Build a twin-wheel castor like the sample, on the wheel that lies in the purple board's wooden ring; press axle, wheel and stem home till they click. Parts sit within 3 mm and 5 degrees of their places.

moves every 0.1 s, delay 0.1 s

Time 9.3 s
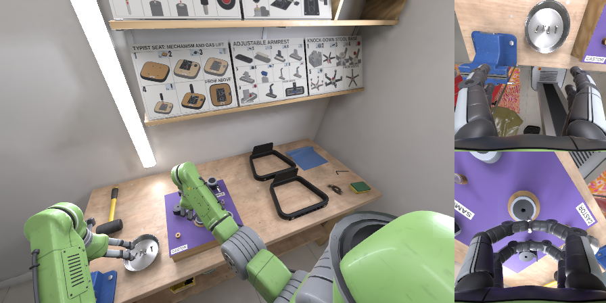C539 R464674355500600500463500407001t518491630i518508631m482504629r482494629e513623295 L402657299500600500592500540126t518574647i518426647m482426647r482574647e441618237

R502508500
R500501499
hold
hold
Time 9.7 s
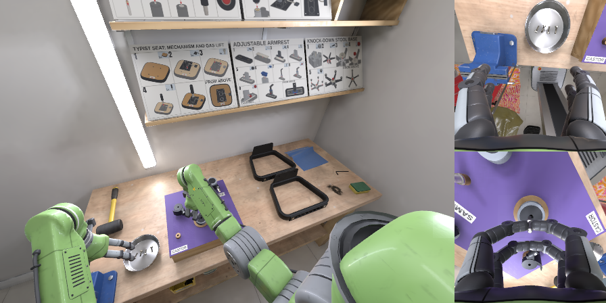C539 R466678356500600500465500406001t518491630i518508631m482504629r482494629e514624296 L402657299500600500592500540126t518574647i518426647m482426647r482574647e441619237

hold
R501502499500500503500
R501504499499499506500
R501506498499500505500
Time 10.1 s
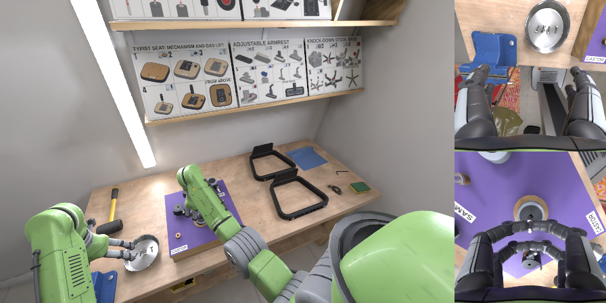C539 R466678356499600500466499406001t518491630i518508631m482504629r482494629e514625296 L402657299500600500592500540126t518574647i518426647m482426647r482574647e441619237

R501507499
R501509499500500501500
R501510500
R500511500t500517487i500470473
